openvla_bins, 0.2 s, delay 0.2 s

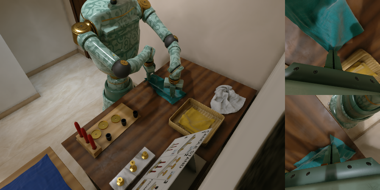R 43 -120 1262, 3 70 72, -32 -67 67, 2. L 189 -1 1145, 2 69 73, 97 16 -18, 2. Base. Camera 897, -2 -69 -72

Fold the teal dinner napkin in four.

128 129 129 128 128 128 0 128 128 128 128 128 128 6 128 128 128
